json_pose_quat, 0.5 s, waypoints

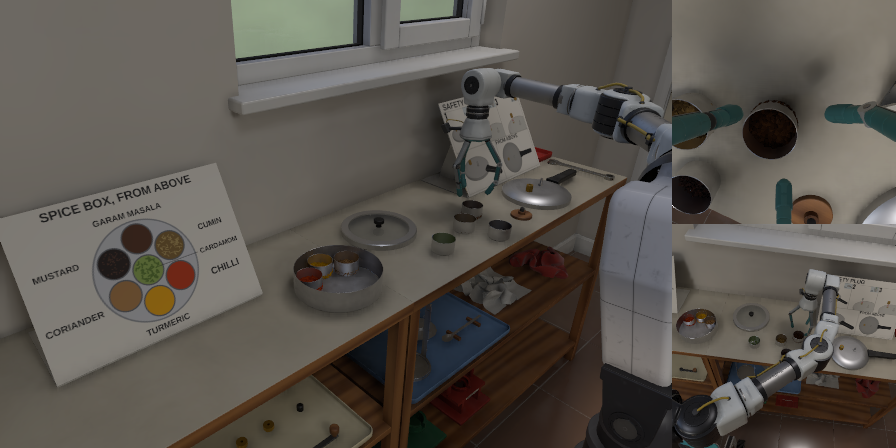R 645 -471 74, -8 5 -100, -4 -100 -4, 79, tips 0 -46 200, 40 23 200, -40 23 199. Base. Camera -109 709 656, 66 -59 -46, -66 -75 0
{"arm": {"position": [0.645, -0.471, 0.074], "rotation": [0.023, -0.999, 0.018, 0.039], "gripper": 0.079, "thumb": [0.000, -0.046, 0.200], "index": [0.040, 0.023, 0.200], "middle": [-0.040, 0.023, 0.199]}, "base": [0.000, 0.000, 0.000]}

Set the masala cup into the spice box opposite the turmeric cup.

{"arm": {"position": [0.644, -0.470, 0.043], "index": [0.039, 0.023, 0.200], "middle": [-0.039, 0.023, 0.199]}}
